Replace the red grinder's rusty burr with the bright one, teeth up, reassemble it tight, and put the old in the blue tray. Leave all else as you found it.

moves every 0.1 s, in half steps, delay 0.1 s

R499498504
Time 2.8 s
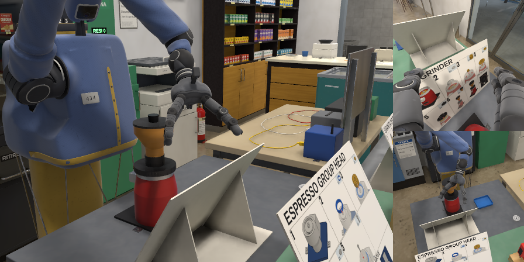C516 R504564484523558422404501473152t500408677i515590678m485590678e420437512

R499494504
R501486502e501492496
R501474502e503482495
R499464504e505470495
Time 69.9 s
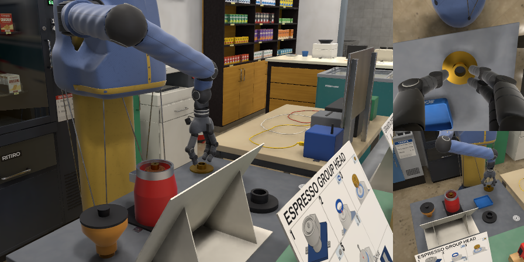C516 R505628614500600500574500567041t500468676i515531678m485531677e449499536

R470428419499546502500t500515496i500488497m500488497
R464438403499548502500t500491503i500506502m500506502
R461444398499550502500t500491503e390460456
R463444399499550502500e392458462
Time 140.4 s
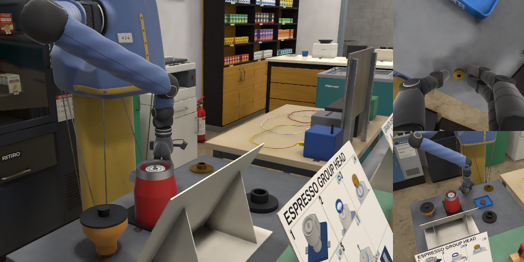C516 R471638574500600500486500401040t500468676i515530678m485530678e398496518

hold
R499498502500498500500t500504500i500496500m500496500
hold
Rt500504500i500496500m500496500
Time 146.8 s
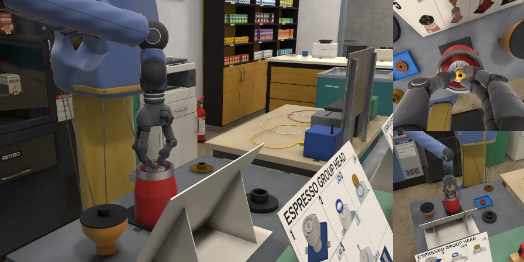C516 R470596517500600500418500443009t500484675i515517677m485515677e369473518

R504498501500580500500
R502498501500594500500
R502498501501594498500e492518498
R502498501501596498500
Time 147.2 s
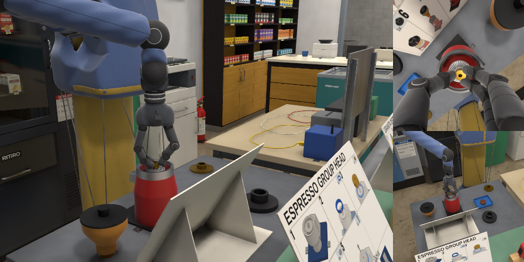C516 R470596517499600500400499495009t500484675i515517677m485515676e369475518

R500498500500596500500
R500498500500594500500e492516498
R500498500498594499500
R499498502498596499500
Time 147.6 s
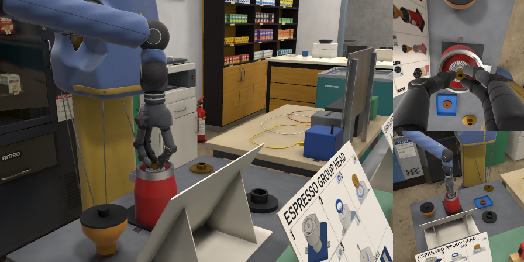C516 R470596516499600500428500569009t500484675i515517677m485515676e368479517

R499498502500596500500
R498498501501596498500e492516500
R497498503498596499500
R497498503498594499500
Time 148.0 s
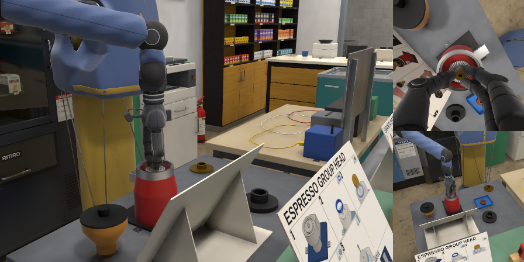C516 R469596515500600500492500600009t500484675i515517677m485514676e366482517

R499498504500594500500e496518499
R499498504500594500500
R498498506498596499500e494512500
R498498506498596499500
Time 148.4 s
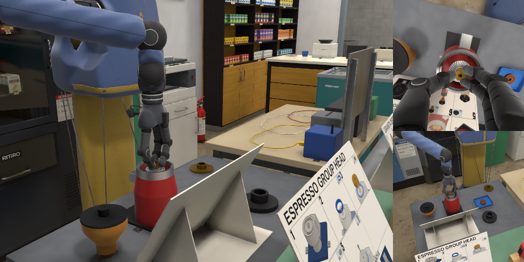C516 R469596515500600500552500585009t500484675i515517677m485514676e365484517

R498498506499594502500
R498498506499594502500e502512499
R500498506500596500500
R500500506500596500500
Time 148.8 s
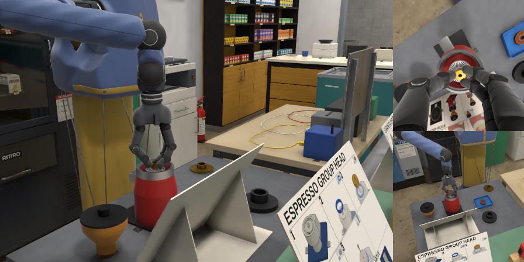C516 R468596516500600500598500521009t500483675i515517677m485514676e364487517

R500498508500594500500t500537478m500472485e499512502
R502498507499590502500e506494500
R502498507499588502500e506482500
R502500507500590500500
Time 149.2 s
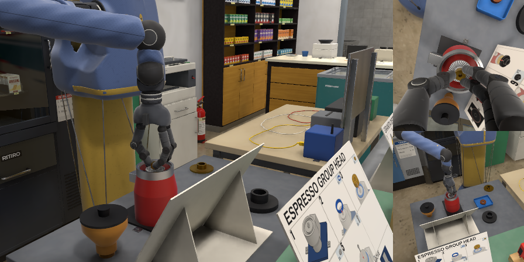C516 R468596516500600500588500453009t500483675i515517676m485514676e364486517

R502498507500592500500e498508499
R502498507500576500500
R503498505500540500500
hold
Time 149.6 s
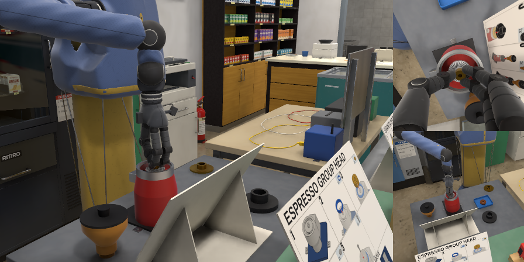C516 R468596517500600500553500415009t500483675i515517676m485514676e364487517

hold
R503496503t500531484i500472487m500477489e510494501
R505494503t500512495i500489496m500491497e510486501
Rt500499500i500501500m500501500
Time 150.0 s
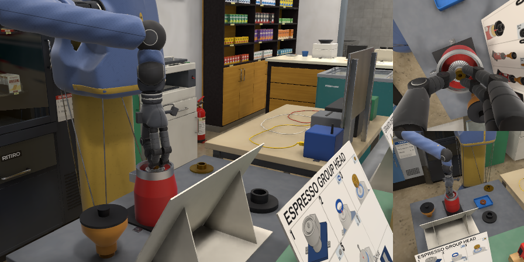C516 R468596517500600500552500415010t500482675i515517677m485514677e364485517

Rt500499500i500502500m500502500
R503496503t500498500i500503500m500503500
R503496503500492500500t500498500i500504500m500503500
R501498502500458500500t500493500i500507501m500509501
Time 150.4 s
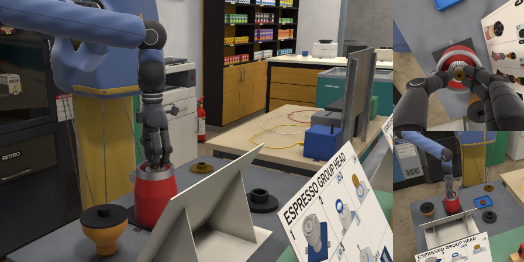C516 R469595517500600500554500416018t500478676i515520677m485518677e365485517

R499498502500422500500t500492500m500510501e502492501
R498496501500406500500i500505501
R499494502500404500500t500498500m500503500
R498498501500404500500e502490501
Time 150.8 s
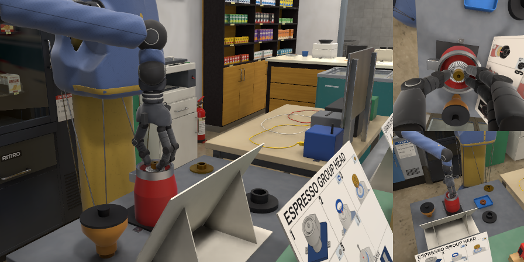C516 R469595517500600500590500457033t500471676i515526678m485527678e365483517

R500498500500404500500
R502496501500404500500
R499496502500404500500e502490501
R499496502498404499500
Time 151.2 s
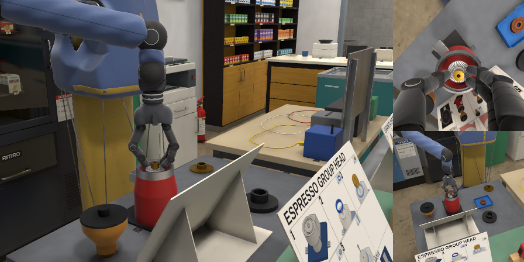C516 R469596516500600500596500529033t500471676i515527678m485527678e366481517

R501496502498404499500e502490501
R501498502500404500500
R502496501500404500500e504486501
R501496502500404500500
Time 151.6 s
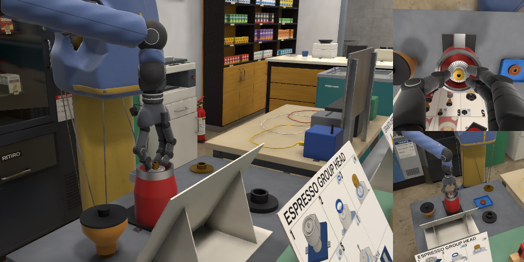C516 R469596516500600500544500590033t500471676i515527678m485527678e367477517

R503496503500404500500
R501498502500404500500e504486501
R501496502500404500500
R501496504500404500500
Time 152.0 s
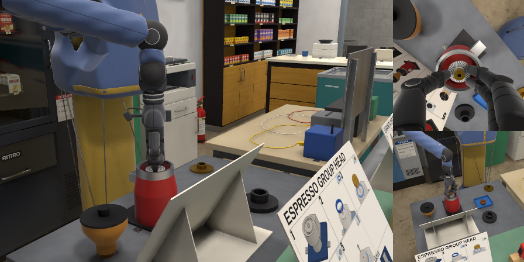C516 R469596516500600500482500598033t500471676i515527678m485527678e368475518

R501496504500404500500e504488501
R501496504501404498500
R501496504500404500500e506486502
R501498504500404500500
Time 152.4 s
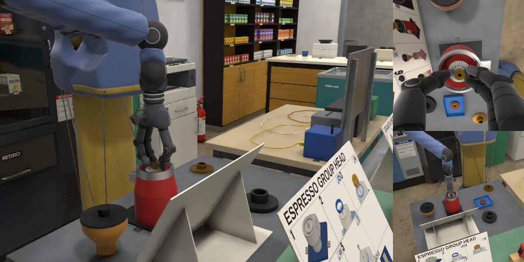C516 R470596516500600500416500554033t500471676i515527678m485527678e369470518

R501496504500404500500e510484503
R501496504500404500500
R499496504501404498500
R499496504501404498500e503486503
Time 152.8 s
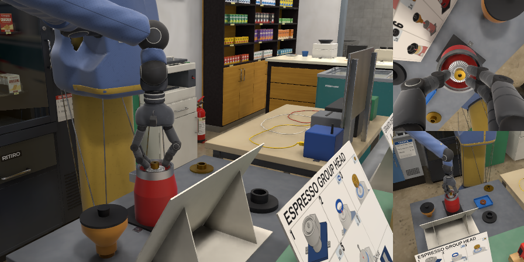C516 R470596516500600500401500484033t500471676i515527678m485527678e371467519

R498498506500404500500
R500496506500404500500
R499496504501404498500e505484503
R497496503501404498500
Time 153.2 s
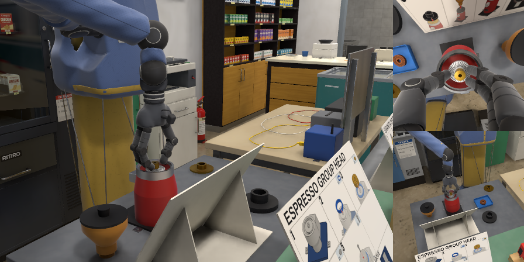C516 R470596517500600500437500422033t500471676i515527678m485527678e372462520

R499496504500412500500
R499496502498448499500
hold
hold
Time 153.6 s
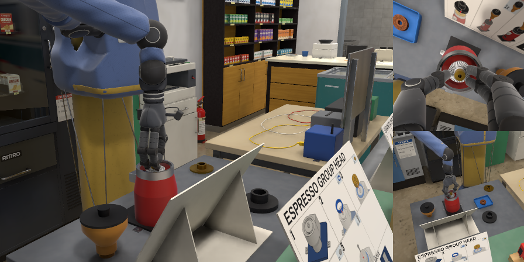C516 R469595517500600500474500403033t500471676i515527678m485527678e373460520

R499498502500500500500i500499500
Rt500504500i500495500m500496500
Re497514497
R501496504i500495500m500496500e495526495
Rt500504500i500495500m500496500e495524495
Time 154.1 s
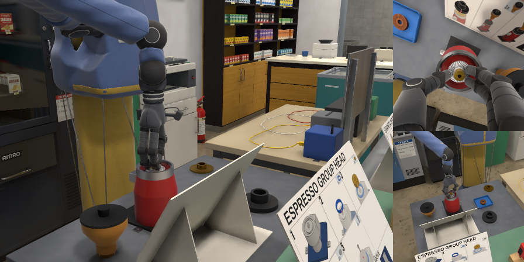C516 R469596517500600500474500403026t500475676i515523678m485524678e372462520

Ri500495500m500496500
Rt500504500i500495500m500496500
Rt500504500i500495500m500496500
Ri500499500m500496500
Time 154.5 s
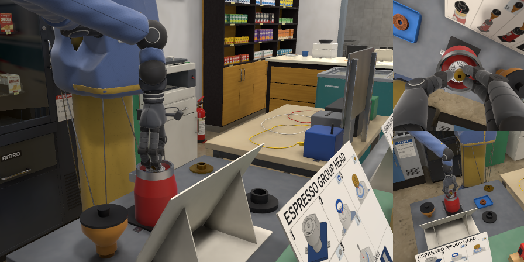C516 R470596517500600500474500403017t500479676i515518678m485520678e371463519

Rt500501501m500501500
Rt500514494i500487495m500488496
Rt500529485i500475489m500477490
R499498502500508500500t500534480i500470485m500471486
R499496502500540500500i500473487
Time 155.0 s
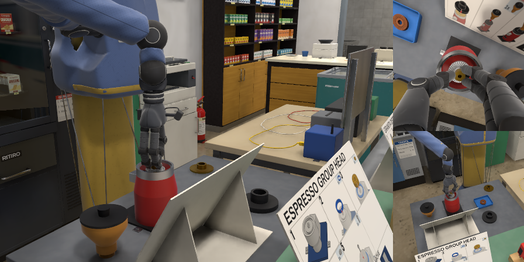C516 R470596517500600500474500403011t500482676i515514678m485518678e372463519

R499496502500576500500t500537478i500471485m500469485
R499496502500594500500t500539476i500469484m500467483
R499496502500598500500e495522497
R499496504500598500500
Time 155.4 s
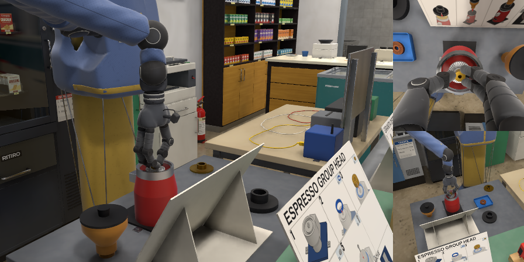C516 R470596516500600500426500432009t500483675i515513677m485517677e370468519

R499496504500598500500i500470484
R499496504500598500500e495520497
R499496504500594500500e502506499
R498496506500590500500e500502500
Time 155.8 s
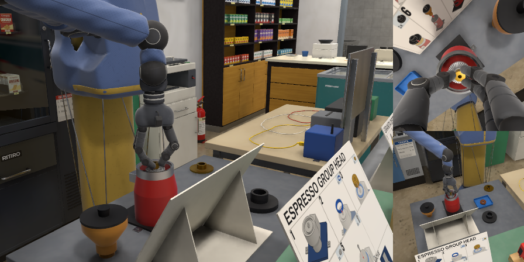C516 R470596516500600500401500490009t500483675i515512677m485517677e369470518

R498496506500592500500
R498496506500594500500
R500496506500596500500e497518497
R500496506500598500500
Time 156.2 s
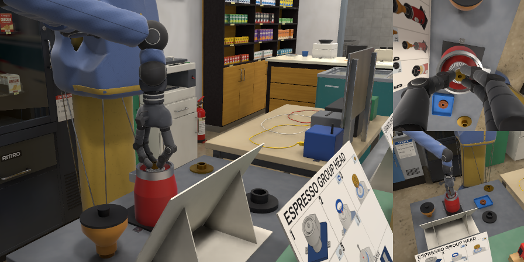C516 R469596515500600500422500563009t500483675i515512677m485517677e368473518

R500496506500598500500
R500496506500598500500e492518498
R500496506500598500500
R502496507498596499500
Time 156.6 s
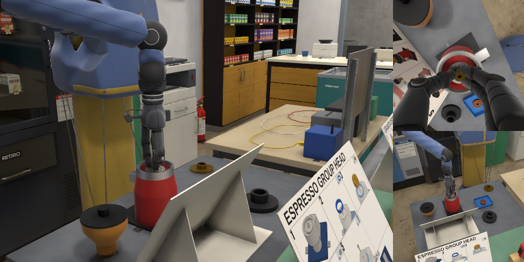C516 R469596515500600500485500599009t500483675i515512677m485517677e367476518

R502496507498596499500e494514498
R502496507500598500500
R505496505500598500500
R505496505500598500500e499516498
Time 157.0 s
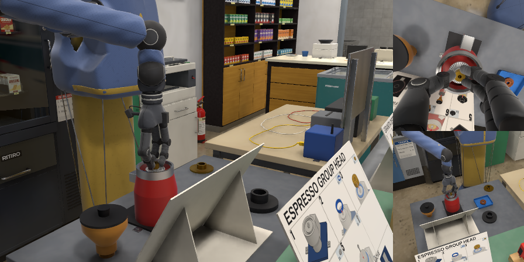C516 R468596516500600500555500584009t500483675i515512677m485517677e366479517

R505496505500598500500
R505496505498598499500
R503494503498596499500e498518499
R503496503500596500500
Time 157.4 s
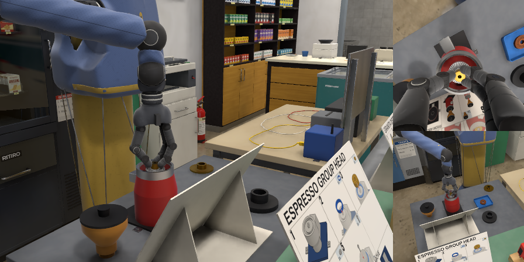C516 R468596516500600500594500535009t500483675i515512677m485517677e365482517

R505496503500598500500e496514499
R503496503500598500500
R503496503500598500500i500471485m500467483e498514499
R504496501500598500500
